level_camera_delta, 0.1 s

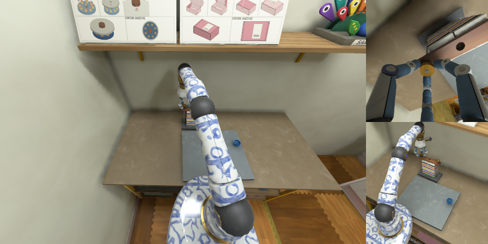R 8 566 651, 0 100 0, 46 0 -89, 31, tips 0 -23 147, 20 12 147, -20 12 147. Base. Camera 777, 0 75 66, 100 0 0

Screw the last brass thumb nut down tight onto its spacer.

R500500499500500500506t500497500i503501500m497501500 B500500500
